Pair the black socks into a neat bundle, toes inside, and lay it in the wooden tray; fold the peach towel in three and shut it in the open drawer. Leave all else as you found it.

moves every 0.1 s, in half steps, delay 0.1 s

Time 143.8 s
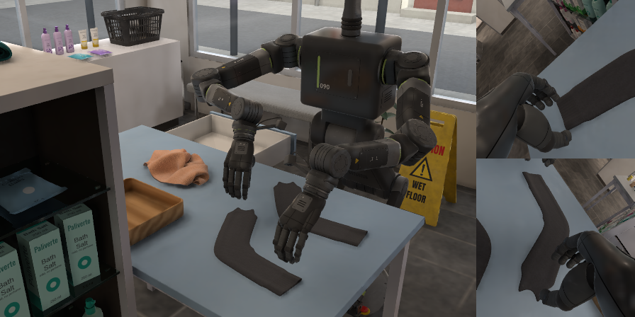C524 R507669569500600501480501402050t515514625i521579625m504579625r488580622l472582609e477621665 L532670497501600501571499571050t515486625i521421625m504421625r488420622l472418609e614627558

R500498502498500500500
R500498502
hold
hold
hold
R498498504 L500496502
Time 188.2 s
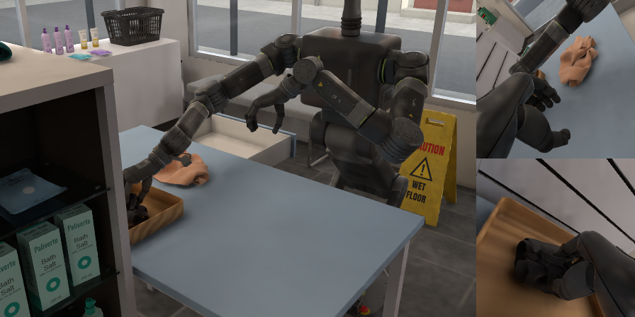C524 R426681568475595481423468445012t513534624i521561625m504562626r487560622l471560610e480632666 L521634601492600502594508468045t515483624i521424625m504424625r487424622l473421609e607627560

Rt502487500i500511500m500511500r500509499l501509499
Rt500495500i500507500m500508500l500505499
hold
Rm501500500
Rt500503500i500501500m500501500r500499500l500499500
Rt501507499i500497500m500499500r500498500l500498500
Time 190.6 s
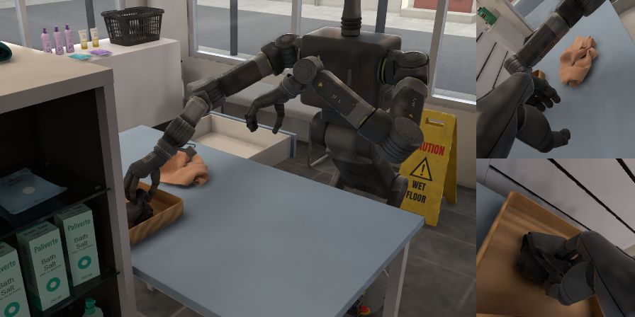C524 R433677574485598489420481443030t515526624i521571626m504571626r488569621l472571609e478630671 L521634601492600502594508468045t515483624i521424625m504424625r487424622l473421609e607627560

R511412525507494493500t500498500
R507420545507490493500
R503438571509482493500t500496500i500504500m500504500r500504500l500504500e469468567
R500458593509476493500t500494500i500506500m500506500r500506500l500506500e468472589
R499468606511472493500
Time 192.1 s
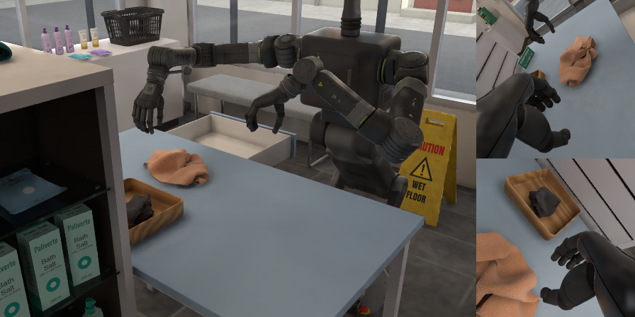C524 R434647641502600509466509406046t515516625i521577626m504577625r488577621l472580609e470610728 L521634601492600502594508468045t515483624i521424625m504424625r487424622l473421609e607627560

R499484562507484495500
R500490536504490496500
R503494514
R502496504
hold
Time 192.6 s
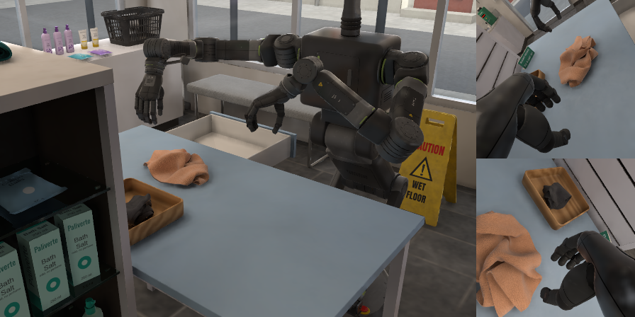C524 R434644653503599514476514404046t515516625i521577626m504577625r488577621l472580609e473606736 L521634601492600502594508468045t515483624i521424625m504424625r487424622l473421609e608628560

hold
R502504504496496502500t500499500i500501500m500501500r500501500l500501500
R501510508492494501500
R502522516488488501500
R502530522484482500500
R499540528478478500500
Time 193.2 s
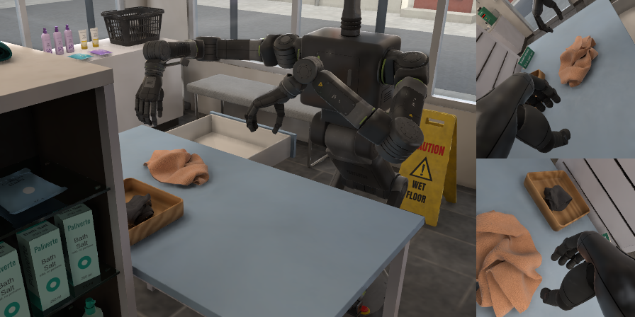C524 R434646654503599510479511403047t515516625i521578626m504578625r488578621l472580609e474606739 L521634601492600502594508468045t515483624i521424625m504424625r487424622l473421609e607628560

R497542530476476499500
R497544532476476501500
R497544532476476501500
R497544530474476501500
R497544530474476499500
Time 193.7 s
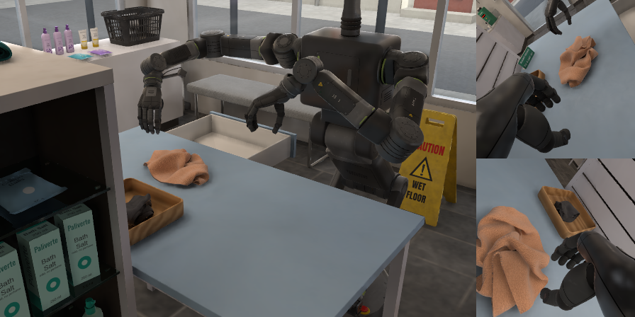C524 R432658661503599490501490401048t515516625i521578626m504578625r488578621l472580609e478603747 L521634601492600502594508468045t515483624i521424625m504424625r487424622l473421609e608628560

R497542528478476500500
R497538524480478502500
R500526516484484502500
R501516512488490501500
hold
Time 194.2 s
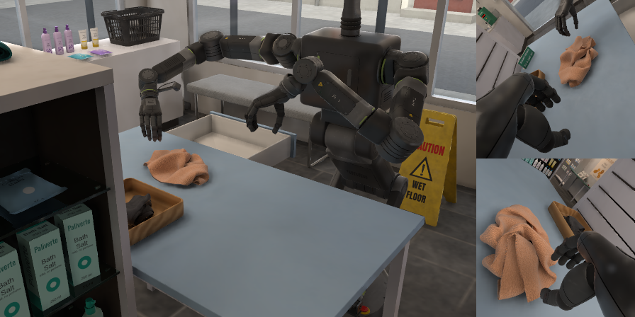C524 R431668667506596472519471406048t515516625i521578626m504578625r488578621l472580609e478605747 L521634601492600502594508468045t515483624i521424625m504424625r487424622l473421609e608628560

hold
hold
R502502500504504500500
R502508500508508501500
R500518502514516501500
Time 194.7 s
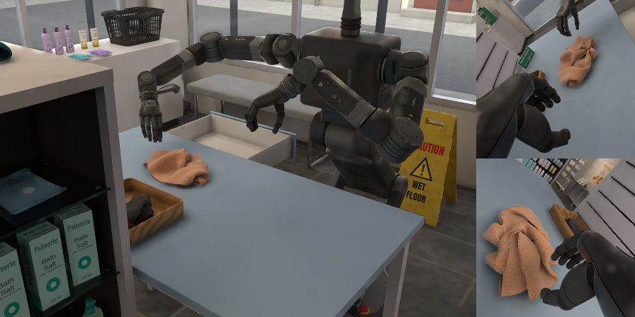C524 R431669667507595469521469407048t515516625i521578626m504578625r488578621l472580609e478606746 L521634601492600502594508468045t515483624i521424625m504424625r487424622l473421609e608628560

R500524500520522502500
R502530500520524502500
R502532498518522502500
R500538498512516501500
R500538496506508503500
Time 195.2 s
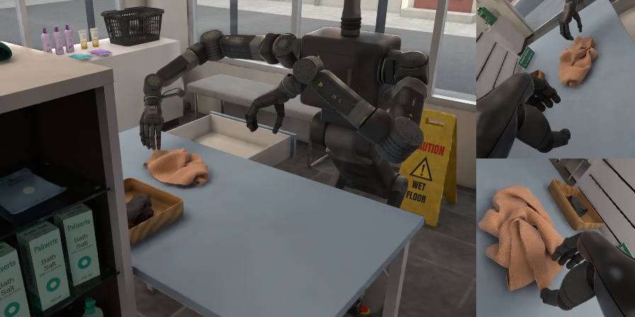C524 R431677668502599484504484401048t515516625i521578626m504578625r488578621l472580609e479605747 L521634601492600502594508468045t515483624i521424625m504424625r487424622l473421609e608628560

R500530498502504502500
R502520498
R502508498
hold
hold
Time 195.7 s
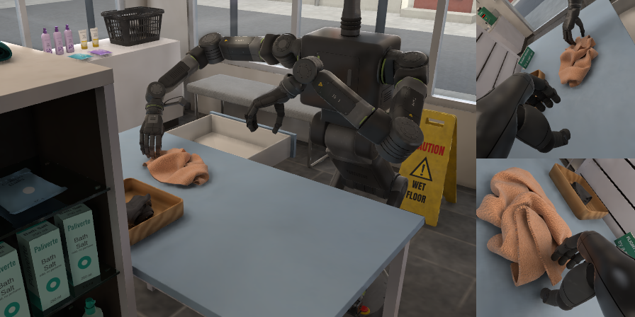C524 R430684668500599486500486401048t515516625i521578626m504578625r488578621l472580609e478607746 L521634601492600502594508468045t515483624i521424625m504424625r487424622l473421609e608628560

hold
R502498500
R496502498
R490506495
R492506495
Rt499503500i500497500m500497500r500498500l500497500
R500504498t499505500i500494500m500495500r500495500l500494500
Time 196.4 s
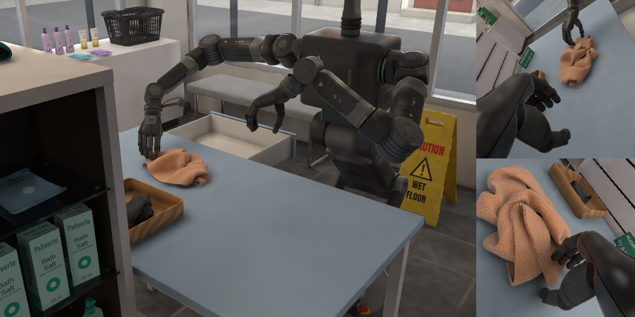C524 R429685667500599486500486401048t516515625i521578626m504578625r488578621l472580609e477609745 L522634601492600502594508468045t515483624i521424625m504424625r487424622l473421609e608627560

R500502498m500495500
Rt499505500i500494500m500495500r500495500l500494500
R502500500500500500500t499505500i500494500m500495500r500496500l500495500
Rt499505500i500494500m500495500r500496500l500495500
Rt499505500i500494500m500495500r500496500l500495500
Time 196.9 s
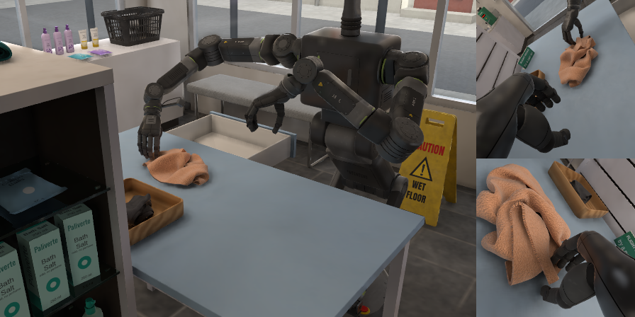C524 R429685667500599487500487401036t516520625i521570626m504571625r488572621l472572609e477609745 L521634601492600502594508468045t515483624i521424625m504424625r487424622l473421609e607628560

R502500498t499505500i500494500m500495500r500496500l501495500
Rt500506500i500494500m500495500r500496500l501495500
Rt500506500i500493500m500495500r500496500l500495500
Rt500506500i500493500m500495500r500496500l500495500
R502500500t500506500i500493500m500495500r500496500l500495500
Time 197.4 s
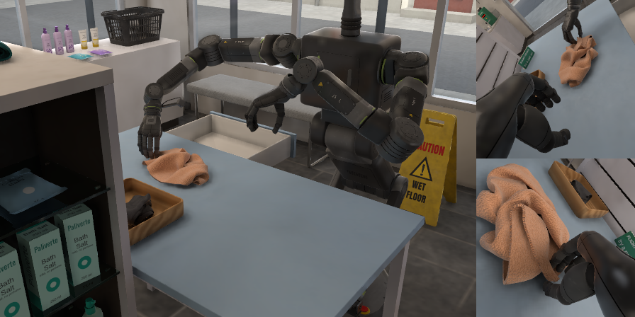C524 R429685667500599487500487401020t515527625i521561626m504563625r488566621l473564609e477609745 L521634601492600502594508468045t515483624i521424625m504424625r487424622l473421609e608628560

Rt500506500i500492500m500495500r500496500l500495500
R502500500t500506500i500492499m500495500r500496500l500495500
Rt500507500i500492498m500495500r500496500l500495500
Rt500507499i500493498m500494500r500496500l500495500
Rt500508499m500494500r500496500l500495500
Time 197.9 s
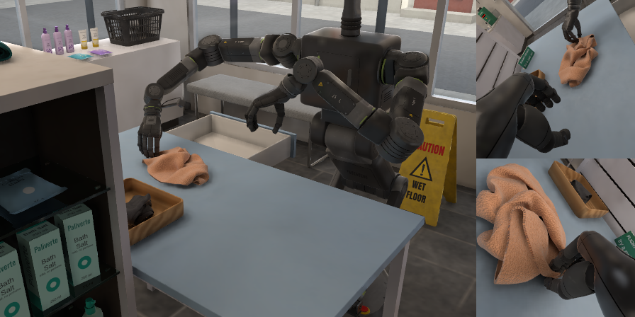C524 R429685667500599487500487401005t515534625i521552626m504556626r488559621l472556609e477609745 L521634601492600502594508468045t515483624i521424625m504424625r487424622l473421609e608628560

Rt500504499i499497499m500494499r500496500l500495500
Rt500506499r500495500l500496500
Rt500513496i499493497r500491500
Rt501519494i499489496m501496497
Rt502524491i499487495m501494496
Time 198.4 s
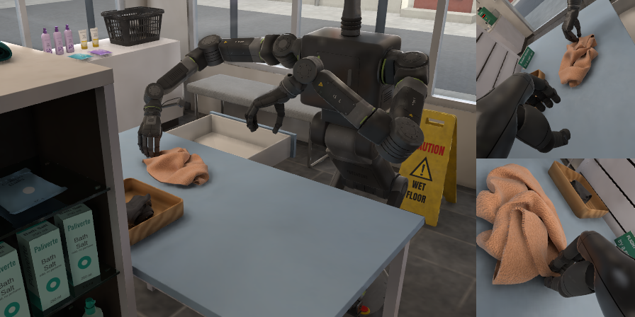C524 R429685667500599487500487401002t515534626i521551626m504552626r487552622l472549609e477609745 L521634601492600502594508468045t515483624i521424625m504424625r487424622l473421609e607628560

hold
Rm500494497
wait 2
R505484494500502500500 L507498493t500505500i500494500m500494500r500494500l500495500
R505464490498506502500 L512498483t500511500i500489500m500489500r500488500l500489500
R506432483496512504500 L519500470t500512500i500488500m500488500r500488500l500491500e527496489
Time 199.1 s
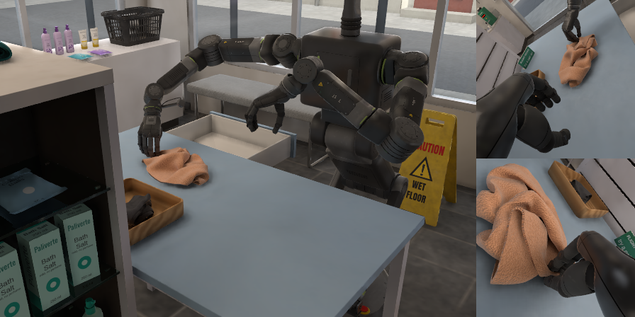C524 R429684667500599487500487401000t517536626i523550626m504551625r488547621l472549609e477609745 L522634601492600502594508468047t515484624i521423625m504422625r487422622l473420609e608628560

R508410477495516506500 L527500459
R511392473495520506500 L533500453l500497499
R511386471493522505500 L533502451
R509386469493522505500 L533502453502500500500
R510386467493522505500 L531500453502498502500
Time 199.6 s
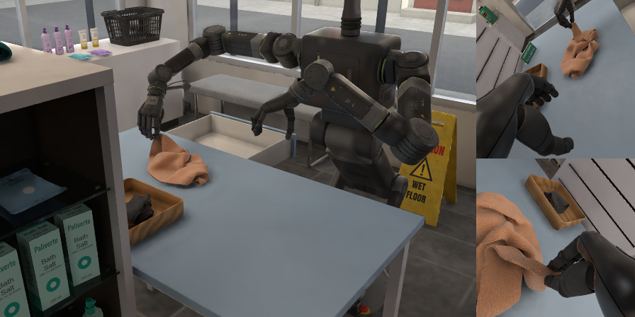C524 R430663661494598483486482403000t516536625i523550626m504551625r488547621l472549609e481599751 L528635591492600502594509468070t514496624i521411625m504411625r487411622l472409609e617627557

R512388461494522503500 L530502459506492505500
R513394455494522503500 L530500467509484509500
R513394449493522505500 L529502475513478513500
R516398445493522505500 L528500481514474516500
R516398441493524505500 L528502485516472516500
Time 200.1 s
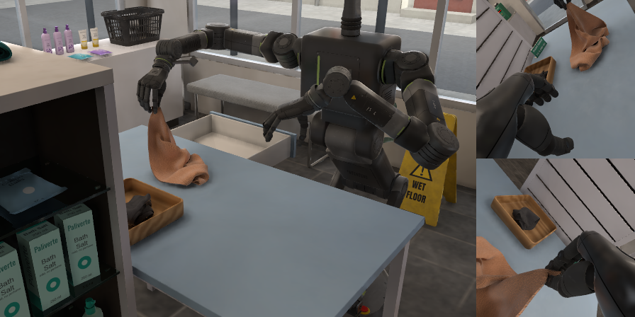C524 R432635650486597480469476408000t516536625i523550626m504551625r488547621l472549609e481597751 L535635582485599507596516478070t514496624i521411625m504411625r487411622l472408608e631631557

R516398441493524505500 L528500485516470518500
R516398441493524505500e457534427 L528502485516470518500
R516398441493524505500 L530502485516470518500
R516396441493524507500 L530502485516470516500
R516398441493524507500 L528502485516470518500
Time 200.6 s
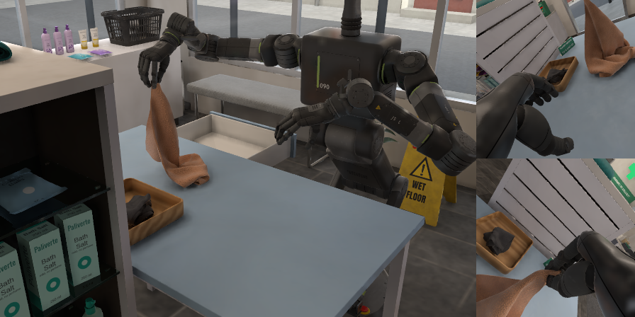C524 R436609636477595478451469418000t515536625i523550626m504551626r488547621l472549609e472606735 L541635578467593515594532507070t514496624i521411625m504411625r487411622l472408608e647637561

R516398441493524507500 L528502485516472518500
R516398441493522505500 L528502485516472518500
R518400442493522505500 L528502485516472516500
R520404442493522505500 L528502487516472516500
R526420440495522508500 L523502490515476514500
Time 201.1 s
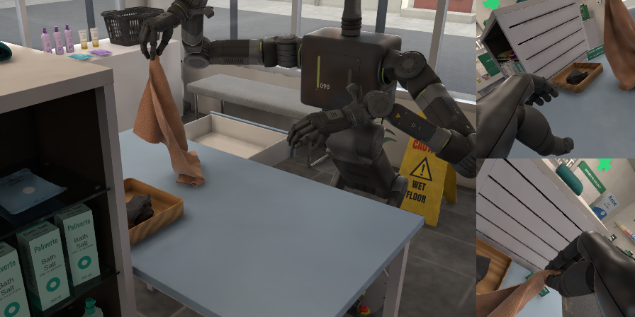C524 R439584621469592477437462432000t515536625i523550626m504552626r488547621l472549609e465602706 L547636575449585517583543535070t514496624i521411625m504411625r487411622l472408608e662642567

R534444441495522508500 L519502494511480511500
R549480439495520506500 L510500497505488507500
R559508438495518506500e513484433 L506500499502494502500
R565524438495518506500
R569528439493518505500
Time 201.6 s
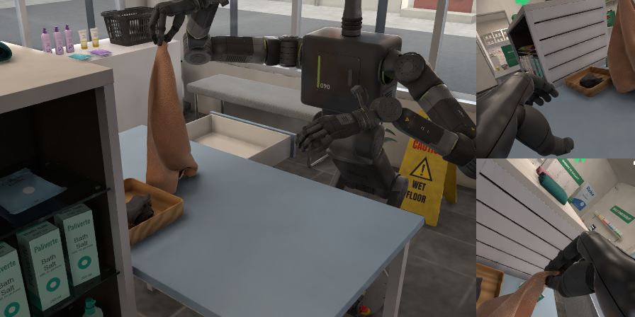C524 R449573606460590480428456446000t514536625i523550626m504552626r488547621l472549609e467593684 L551636573440579515573546550070t514496624i521411625m504411625r487411622l472408608e668645573

R569532437496518504500
R569530437496516504500
R569530437496516504500
R569530437496516504500t503522492e538492424
R569530437496518504500e539456440
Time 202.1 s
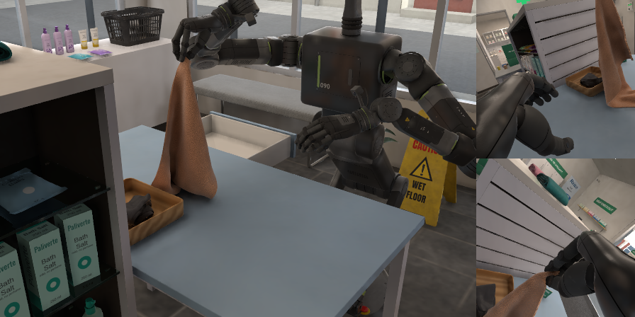C524 R466581590454587482423451460000t514536625i523550626m504552626r488547621l472549609e474594665 L551636572440579515573546551070t514496624i521411625m504411625r487411622l472408608e668645573

R569528439495518506500e541430450
R564524444495516506500e547424455 Le500500500
R562526446496514504500e553438451
R553520453496512502500e553450455
R544518460496510502500e551466457
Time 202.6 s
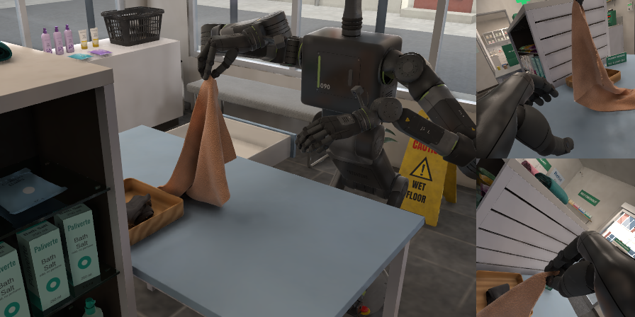C524 R483589574448584487420446473000t514537625i523550626m504552626r488547621l472549609e486580652 L551636572440579515573546551070t514496624i521411625m504411625r487411622l472408608e668645573

R538516468496508502500e544478464
R533514471498508502500e542488466
R531512473498506500500e540496466
R531510475498506500500e540500466
R524508482498504502500e531500475
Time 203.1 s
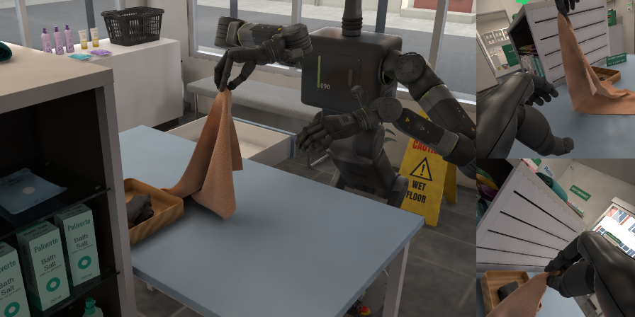C524 R492593566446583489419445481000t514537625i523550626m504552626r488547621l472549609e498574642 L551636572440579515573546551070t514496624i521411625m504411625r487411622l472408608e668645573

R515506490e522498482
R506500497498500500500
hold
R500498504
hold
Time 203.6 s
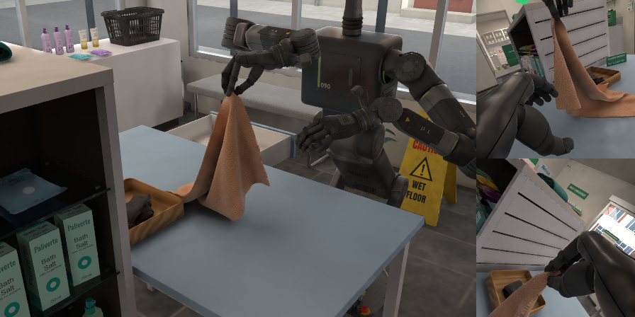C524 R497595561445583489419444483000t513537625i523550626m504552626r488547621l472549609e502574639 L551636572440579515573546551070t514496624i521411625m504411625r487411622l472408608e668645573

hold
hold
hold
R497498506 L497496506
hold
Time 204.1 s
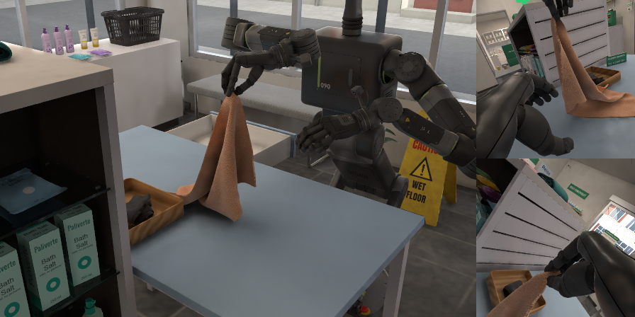C524 R497595561445583489419444483000t513537625i523550626m504552626r488547621l472549609e502574639 L551636572440579515573546551070t514496624i521411625m504411625r487411622l472408608e668645573

R497498506500502500500
hold
hold
hold
hold
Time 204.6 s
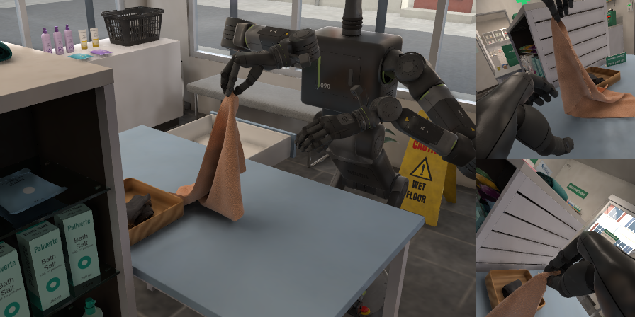C524 R497595562445583490419444484000t513537625i523550626m504552626r488547621l472549609e502574639 L551636573440579515573546551070t514496624i521411625m504411625r487411622l472408608e667645573

hold
hold
hold
hold
hold
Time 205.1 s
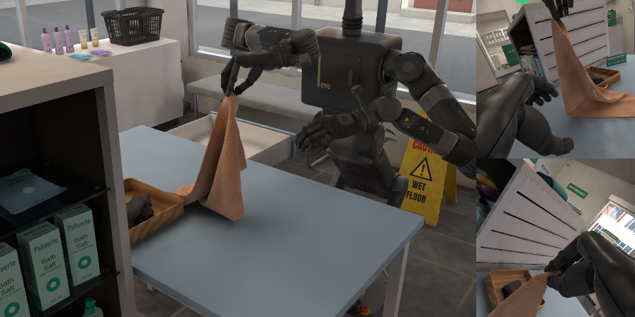C524 R497595562445583490419444484000t513537625i523550626m504552626r488547621l472549609e502574639 L551636573440579515573546551070t514496624i521411625m504411625r487411622l472408608e667645573

hold
hold
hold
hold
hold
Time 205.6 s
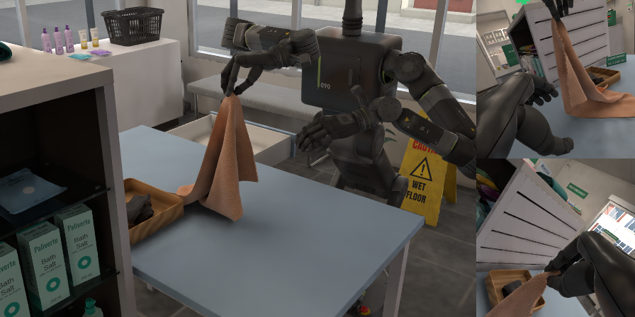C524 R497595562445583490419444484000t513537625i523550626m504552626r488547621l472549609e502574639 L551636573440579515573546551070t514496624i521411625m504411625r487411622l472408608e667645573

hold
hold
hold
hold
hold
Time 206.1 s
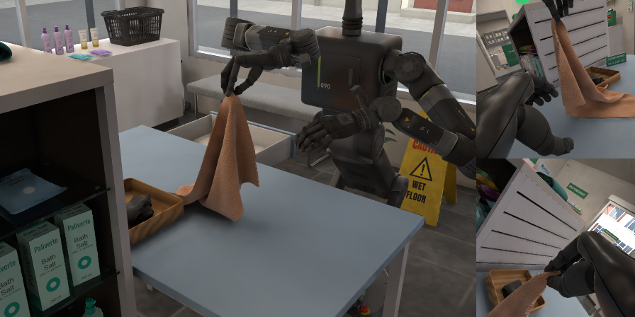C524 R497595562445583490419444484000t513537625i523550626m504552626r488547621l472549609e502574639 L551636573440579515573546551070t514496624i521411625m504411625r487411622l472408608e667645573

hold
hold
hold
hold
hold
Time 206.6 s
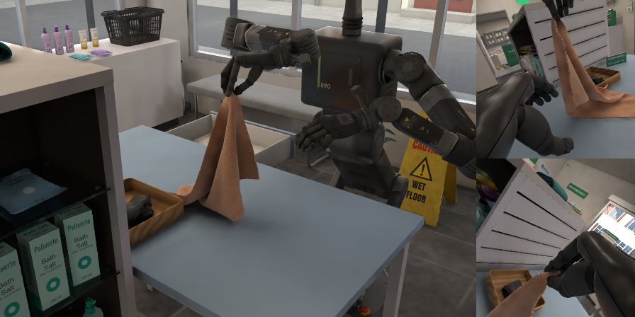C524 R497595562445583490419444484000t513537625i523550626m504552626r488547621l472549609e502574639 L551636573440579515573546551070t514496624i521411625m504411625r487411622l472408608e667645573

hold
hold
hold
hold
hold
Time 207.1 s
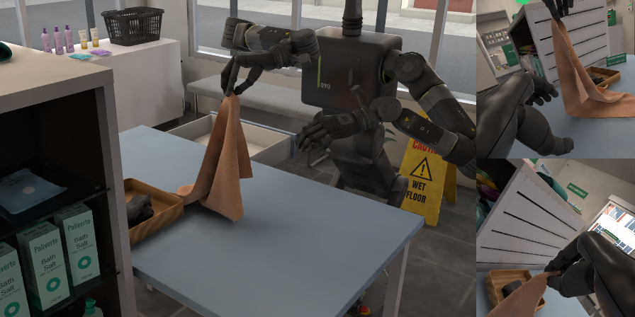C524 R497595562445583490419444484000t513537625i523550626m504552626r488547621l472549609e502574639 L551636573440579515573546551070t514496624i521411625m504411625r487411622l472408608e667645573

hold
hold
hold
hold
hold
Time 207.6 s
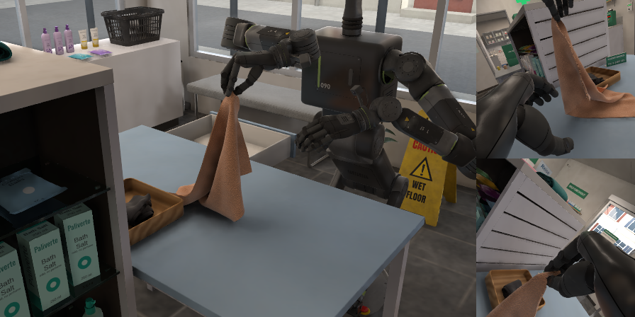C524 R497595562445583490419444484000t513537625i523550626m504552626r488547621l472549609e502574639 L551636573440579515573546551070t514496624i521411625m504411625r487411622l472408608e667645573

hold
hold
hold
hold
hold
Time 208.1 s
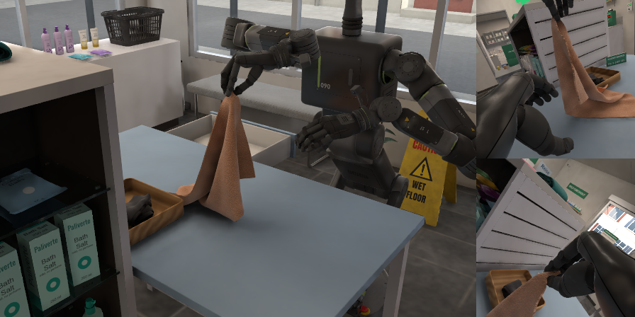C524 R497595562445583490419444484000t513537625i523550626m504552626r488547621l472549609e502574639 L551636573440579515573546551070t514496624i521411625m504411625r487411622l472408608e667645573

hold
hold
hold
hold
hold
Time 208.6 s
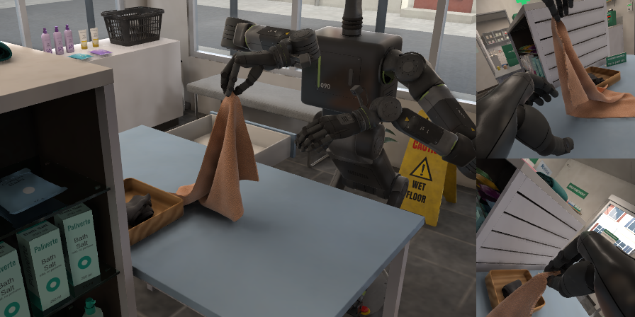C524 R497595562445583490419444484000t513537625i523550626m504552626r488547621l472549609e502574639 L551636573440579515573546551070t514496624i521411625m504411625r487411622l472408608e667645573

hold
hold
hold
hold
hold
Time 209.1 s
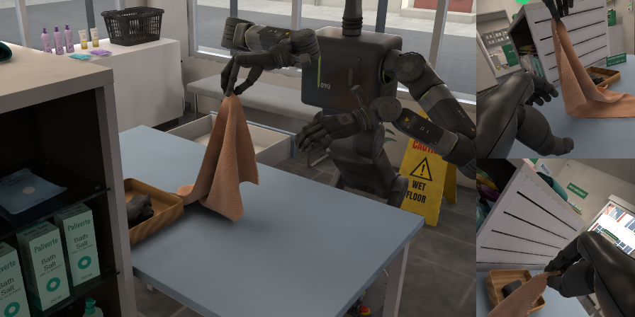C524 R497595562445583490419444484000t513537625i523550626m504552626r488547621l472549609e502574639 L551636573440579515573546551070t514496624i521411625m504411625r487411622l472408608e667645573

hold
hold
hold
hold
hold
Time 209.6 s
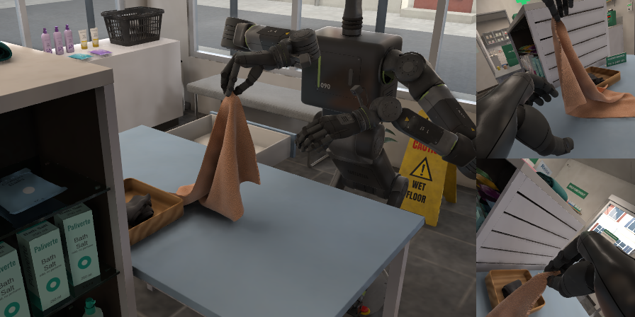C524 R497595562445583490419444484000t513537625i523550626m504552626r488547621l472549609e502574639 L551636573440579515573546551070t514496624i521411625m504411625r487411622l472408608e667645573

hold
hold
hold
hold
hold
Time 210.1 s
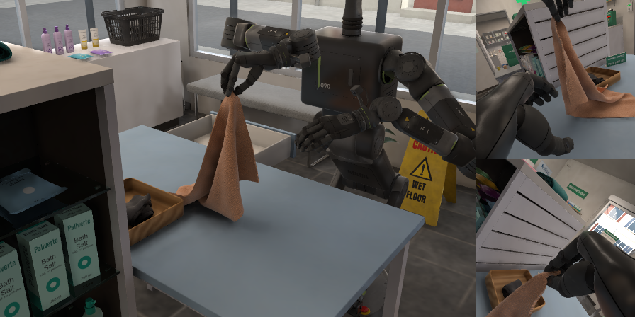C524 R497595562445583490419444484000t513537625i523550626m504552626r488547621l472549609e502574639 L551636573440579515573546551070t514496624i521411625m504411625r487411622l472408608e667645573

hold
hold
hold
hold
hold
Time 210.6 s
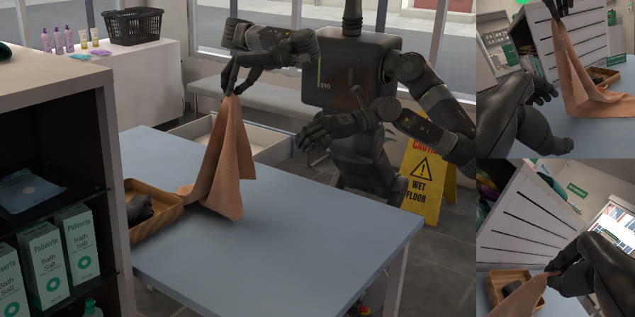C524 R497595562445583490419444484000t513537625i523550626m504552626r488547621l472549609e502574639 L551636573440579515573546551070t514496624i521411625m504411625r487411622l472408608e667645573

hold
hold
hold
hold
hold
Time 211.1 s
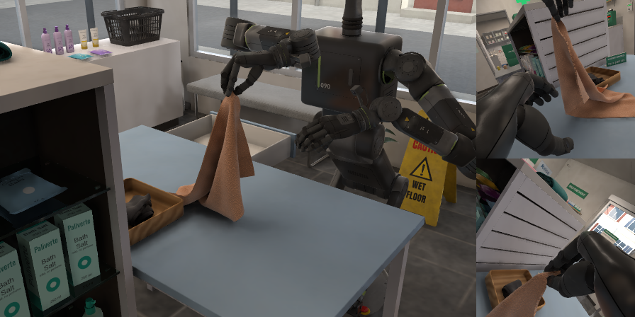C524 R497595562445583490419444484000t513537625i523550626m504552626r488547621l472549609e502574639 L551636573440579515573546551070t514496624i521411625m504411625r487411622l472408608e667645573

hold
L492500503504496502500
L484504502506492505500
L472508501511484507500
L460512500515478510500
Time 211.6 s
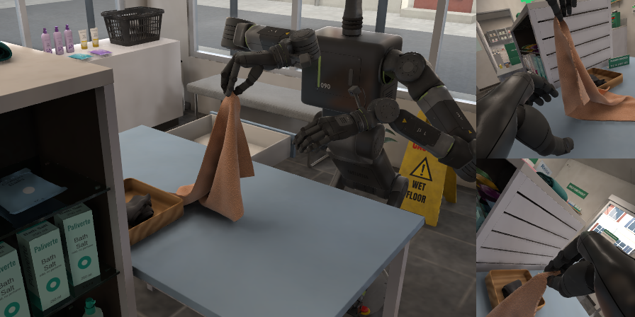C524 R497595562445583490419444484000t513537625i523550626m504552626r488547621l472549609e502574639 L548637573438577515570546554070t514496624i521411625m504411625r487411622l472408608e666647574

L452516501517474512500
L450516501519472512500
L447516502519472512500
L448516500519472512500
L452516501519472510500
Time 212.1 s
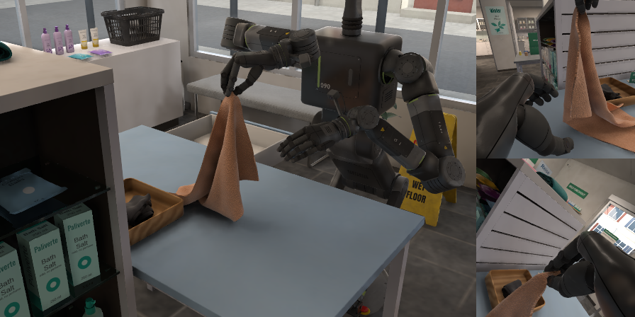C524 R496595562445583490419444484000t513537625i523550626m504552626r488547621l472549609e502574639 L536641572427568511550542576070t514496624i521411625m504411625r487411622l472408608e649663583

L456514501517474510500
L466508502511480507500e452528537
L478506502508488505500
L490502501504494502500
hold
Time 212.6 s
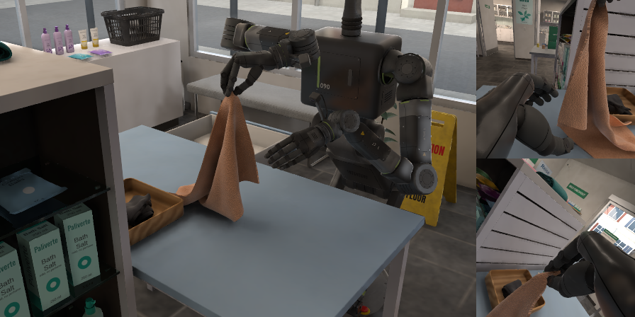C524 R496595562445583490419444484000t513537625i523550626m504552626r488547621l472549609e502574638 L526644571421561506534535588070t514496624i521411625m504411625r487411622l472408608e635672594

hold
hold
L500498504
hold
hold
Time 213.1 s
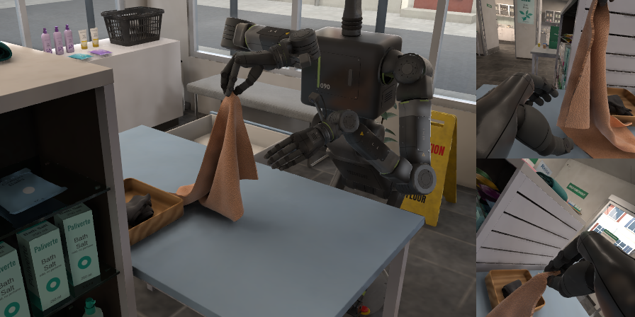C524 R497595562445583490419444484000t513537625i523550626m504552626r488547621l472549609e502574639 L526644571421561505533535588070t514496624i521411625m504411625r487411622l472408608e634673595

hold
hold
hold
hold
hold
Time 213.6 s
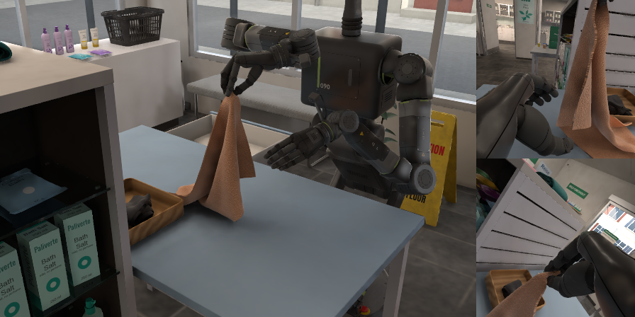C524 R496595562445583490419444484000t513537625i523550626m504552626r488547621l472549609e502574639 L526644571421561505533535588070t514496624i521411625m504411625r487411622l472408608e634673595

hold
hold
hold
hold
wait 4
L492504497502502502500
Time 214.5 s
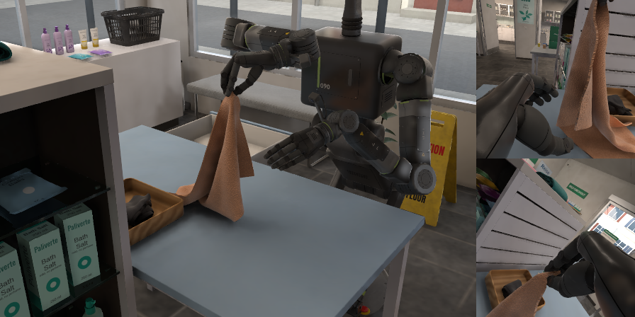C524 R496595562445583490419444484000t513537625i523550626m504552626r488547621l472549609e502574639 L526644571421561505533535588070t514496624i521411625m504411625r487411622l472408608e634673595

L483512492504506504500
L471522487508510505500
L461530488508510505500
L454534495506508505500
L453532503504506502500
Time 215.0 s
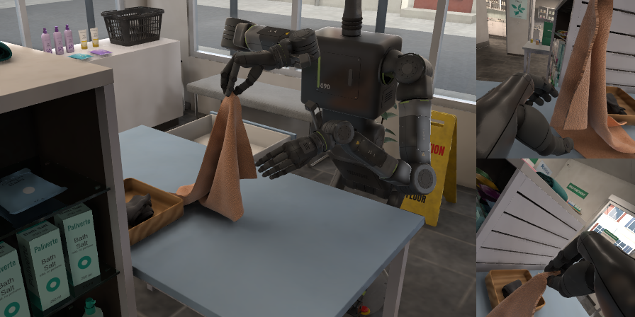C524 R496595562445583490419444484000t513537625i523550626m504552626r488547621l472549609e502574639 L521648568420559512537532587070t514496624i521411625m504411625r487411622l472408608e634672594

L457528508
L461526510
L471518509
L483510506
L491504505
